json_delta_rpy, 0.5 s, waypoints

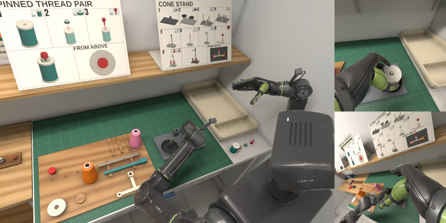R 358 -285 1183, 16 89 -42, 98 -18 0, 96, tips 15 -12 123, 21 106 124, 4 106 125, -13 107 122, -28 104 102. L 442 -170 900, -2 -58 -81, -100 4 -1, 38, tips 15 -11 125, 15 -82 126, 6 -45 63, -10 -42 56, -22 -42 51. Base. Camera 43 415 1681, 53 -48 -70, -56 -81 14

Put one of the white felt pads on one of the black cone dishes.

{"right": {"position": {"x": 0.0, "y": 0.3, "z": 0.0}, "thumb": {"thumb_x": 0.0, "thumb_y": 0.1, "thumb_z": 0.0}, "index": {"index_x": 0.0, "index_y": -0.1, "index_z": 0.0}, "middle": {"middle_x": 0.0, "middle_y": -0.1, "middle_z": 0.0}, "ring": {"ring_x": 0.0, "ring_y": -0.1, "ring_z": 0.0}, "little": {"little_x": 0.0, "little_y": -0.1, "little_z": 0.0}}, "left": {"position": {"x": 0.2, "y": -0.2, "z": -41.7}, "grip": 0.24, "thumb": {"thumb_x": 0.4, "thumb_y": -14.4, "thumb_z": -1.1}, "index": {"index_x": 1.0, "index_y": 14.7, "index_z": -1.2}, "middle": {"middle_x": 0.0, "middle_y": 0.7, "middle_z": -0.2}, "ring": {"ring_x": -0.2, "ring_y": -0.2, "ring_z": -0.3}, "little": {"little_x": 0.4, "little_y": 0.0, "little_z": 0.1}}, "base": {"forward": -0.1, "left": 0.2, "turn_left": 0.0}}
